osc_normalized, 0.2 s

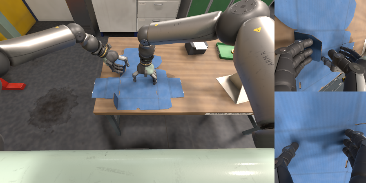R 575 -49 19, 1 0 -100, -1 -100 0, 100, tips 0 -59 145, 23 60 147, 0 59 146, -23 60 146. L 641 76 71, 12 -61 -78, -2 -79 61, 34, tips 0 26 145, 23 -25 147, 0 -25 147, -23 -26 147. Base. Head -1 58. Camera 121 1 609, 53 -1 -85, -1 -100 0

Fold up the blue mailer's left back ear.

[0.000, 0.000, 0.000, 0.000, 0.000, 0.000, -0.35, 0.000, 0.000, 0.000, 0.000, 0.000, 0.000, 0.000, 0.000, 0.000, 0.000, 0.000, 0.000, -0.001, -0.104, -0.065, 0.000, 0.000, 0.000, 0.48, 0.000, 0.000, 0.000, 0.000, 0.000, 0.000, 0.000, 0.000, 0.000, 0.000, 0.000, 0.000, 0.000, 0.000, 0.000, 0.000, 0.000]
